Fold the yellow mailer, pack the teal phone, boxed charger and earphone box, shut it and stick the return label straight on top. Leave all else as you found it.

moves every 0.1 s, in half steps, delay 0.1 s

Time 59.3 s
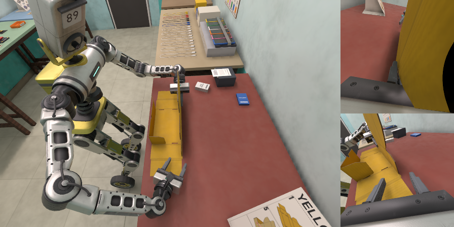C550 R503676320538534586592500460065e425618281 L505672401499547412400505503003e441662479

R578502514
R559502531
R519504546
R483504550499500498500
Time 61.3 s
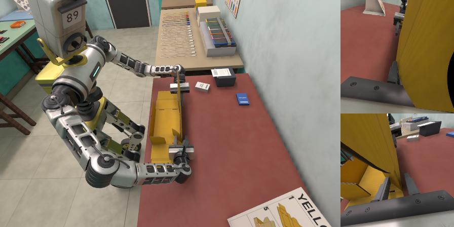C550 R503677353502534594600499498025e441619293 L505672401500547412400505503003e441662479

hold
hold
R503500500
hold
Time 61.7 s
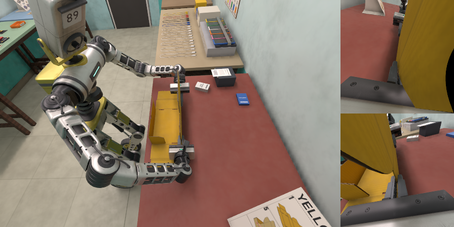C550 R503677354502534594600499498006e442619293 L505672401499547412400504503003e441662479

hold
hold
R497498500500502503540 L504500499500500510500
R492496493 L509500498500500520500
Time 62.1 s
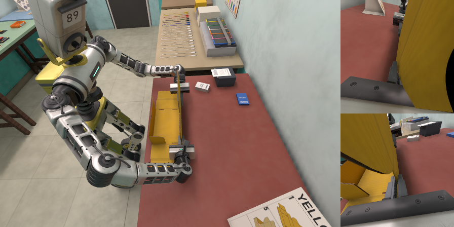C550 R503677354502534594600499498008e442619293 L505672401499547412400504503003e441662479

R487494460500502500500 L509500498499500516500
R485492426501504502500
R482488426502514513500 L500498500
R481484444503524528500 L500498500496500498500
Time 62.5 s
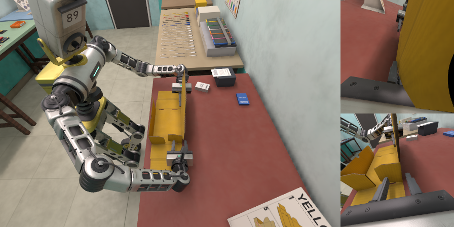C550 R500675343504534594600502495045e438618290 L506672401494547412400494504003e444660478

R482480456505530536500e456472465 L500496503494500499500
R483478460505532539500 L500496503494500499500
R482478463505532539500 L500496503494500499500
R479478463507532540500 L501496502494500499500
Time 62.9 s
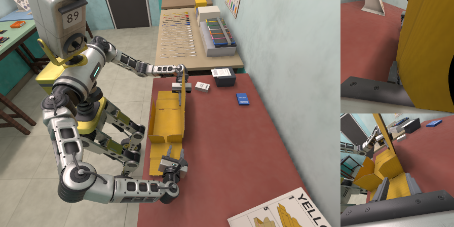C550 R496671334516533593592528474045e429613282 L506671401494545411400494504003e444660478

R481480462507532540500 L501498502494500499500
R482480463505532539500 L501498502494500499500
R482478463505532539500 L500496503494500499500
R482478463505534539500 L500496503494500499500
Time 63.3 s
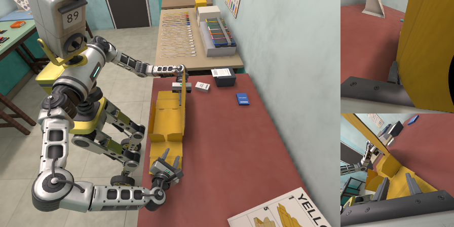C550 R491666325530536588568557454045e414608275 L506670402494541409400494504003e443661478

R482478463506534538500 L500496503494500499500
R482478463506532538500 L501496502494500499500
R482478463506532541500 L501496502494500499500
R482480463506532541500 L500496500492500499500
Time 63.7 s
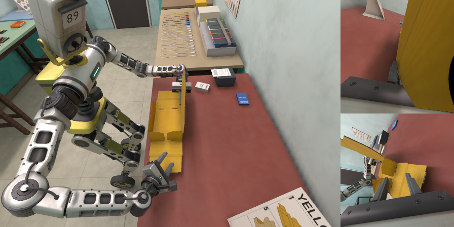C550 R488661317540543581535575443045e401607272 L506670402494539408400494504003e443661478

R482482463505532539500 L498496501
R484488462505532536500 L500496503494500499500
R487512460503524528500 L501498504493500500500
R491542459503514518500 L501498504490500500500
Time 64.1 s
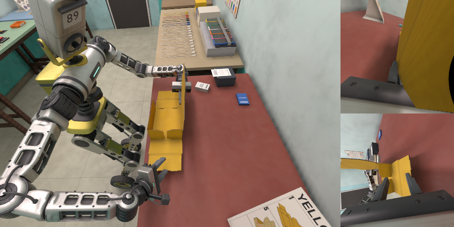C550 R484659309545551573503581442045e391608272 L506669403494534406400494504003e442662478

R496568458 L500496503489500498500
R498576464 L500498503489500498500
R500556493500498503500
R501530524500496503500 L500502500494500499500
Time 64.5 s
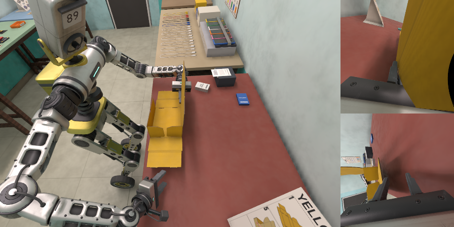C550 R483673302544552573498582443045e398608272 L506668403494530405400494505003e441663478

R503506548499492506500 L500504500497500500500
R503494553499490506500 L500506497500500500500
R503480553500490507500 L501508494507500500500e500502493
R501470552500490507500e503502500 L498508491512500499500e497504490
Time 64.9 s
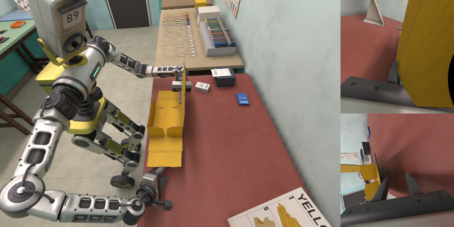C550 R484673311538553575498582443045e400608272 L506668404494532406400494504003e442662478

R502466556 L498506487509500498500e504498495
R499470558500496503500 L498504484507502500500
R501472562 L499506486507500500500
R503478560 L500508490509500498500
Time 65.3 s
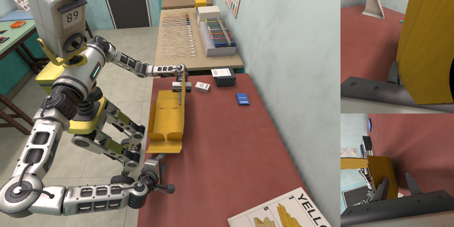C550 R484666324533554577499582443045e400607272 L506671402494543410400494504003e443661477

R500484560 L500506493509500498500
R502486559 L498504494506500498500
R502490556 L498502497502498496500
R501496552497500500500 L496502498501498494500
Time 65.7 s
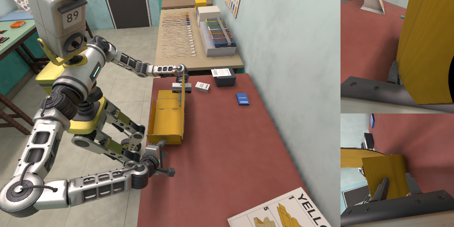C550 R484663335533554577498582443045e402607273 L506671401494546412400495504003e444660477

R499504548490500500500 L497502500502500489500
R499508546483500500500 L494500499501500484500
R500510543473500500500 L496502501502500489500
R499514536464500502500 L499500498502500493500
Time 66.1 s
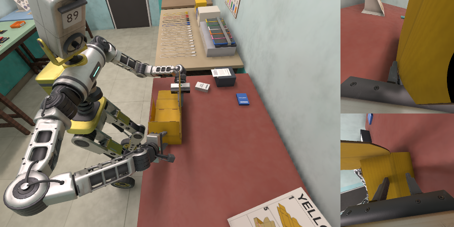C550 R485663345533561572498576436045e406606273 L505672401498546411400502504003e442662478

R498520524456500501500e546476515 L500502497
R500524513450500500500e552478519
R499522506448500501500e558480524
R501516502447500503500e564478529
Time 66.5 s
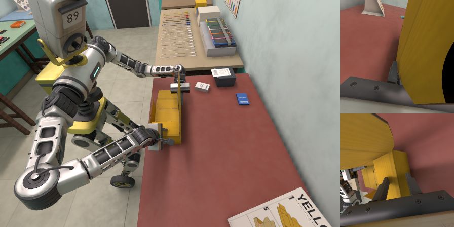C550 R485667350532581548498551414045e415601276 L505672401498546411400503504003e442662479

R502514499447502503500e571472537
R502514496446502501500 L500500497502498499500
R502518493450500500500
R508522494457500500500
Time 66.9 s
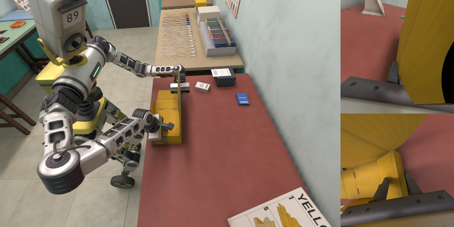C550 R485669350532594514497516401046e429595283 L505671401498546411400503504003e442662479

R516532491472502499500 L502502499502500499500
R523542490488502497500
R527546490496502495500
R527542490498500494500
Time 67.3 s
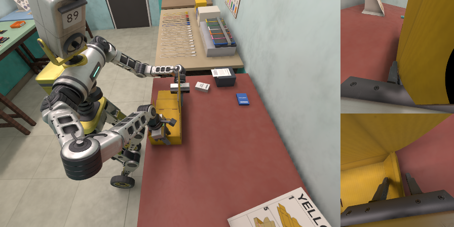C550 R489677349534594499497501400046e440595291 L505672401498546411400503504003e442662478

R518526494
hold
hold
R500502497
R500502497500500500460
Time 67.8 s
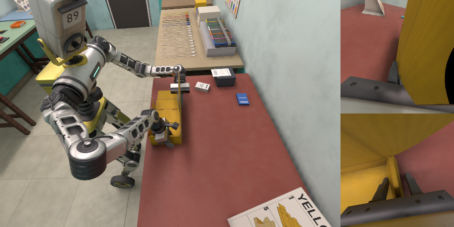C550 R491680348536593499497500400046e441597292 L505672401498546411400503504003e442662478

R500502497500500500460
R499502496498502501461
Re502494503
L502500503
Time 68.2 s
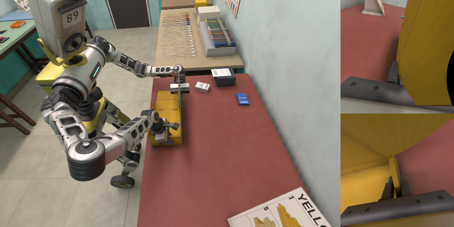C550 R492679348536593500496501400011e440597291 L505672401498546411400503504003e442662478

hold
hold
R500504503500498500500
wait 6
L500500500502500499540
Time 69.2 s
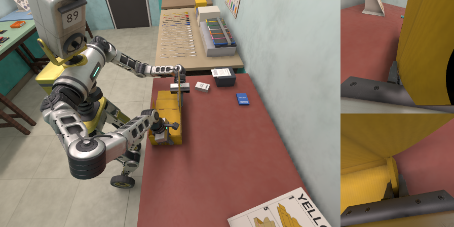C550 R492679348536593499496500400009e441596292 L505672401498546411400503504003e442662479

L500500500502500499540
L502502499502500499540
R500504500 L502502499502500499522
L499500498500500500500
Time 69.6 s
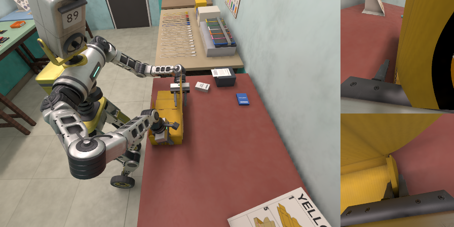C550 R492679348536593499497500400009e441596292 L505672401498547412400503504054e442662479

L499500498
hold
hold
R500504490 L501500504
R500504473 L501500512498500501500
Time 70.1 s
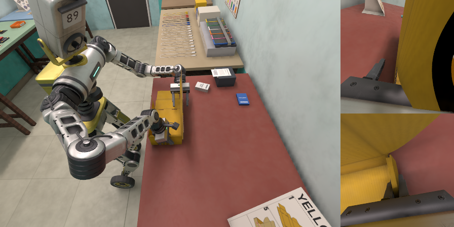C550 R492679348536593499497500400009e441596292 L505672401498547412400503504065e442662479

R499504456e468516471 L502498516497500502500
R498504451e462520466 L502498516497500502500
R498504451 L502500519497500502500
R498504451 L502500519497500502500
